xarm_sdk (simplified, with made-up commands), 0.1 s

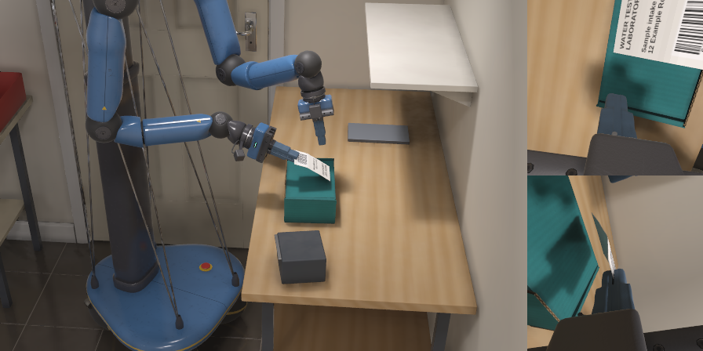R 501 -55 160, 96 10 -27, 26 11 96, 0. L 540 60 162, 27 -12 -96, -91 -36 -21, 0. Base. Camera 1170 -1711 1241, -35 77 -54, 91 42 0
right.set_servo_cartesian([500.6, -55.5, 160.4, 106.0, 4.6, 97.4])
right.set_gripper_position(2)
left.set_servo_cartesian([539.8, 60.0, 161.5, -167.6, -11.8, -70.8])
left.set_gripper_position(0)
base.move(0.0, 0.0, 0.0)

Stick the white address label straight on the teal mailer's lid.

right.set_servo_cartesian([496.8, -38.8, 153.6, 104.7, 4.1, 97.0])
right.set_gripper_position(3)
left.set_servo_cartesian([539.8, 60.1, 161.5, -167.6, -11.8, -70.8])
base.move(0.1, -0.1, 0.0)
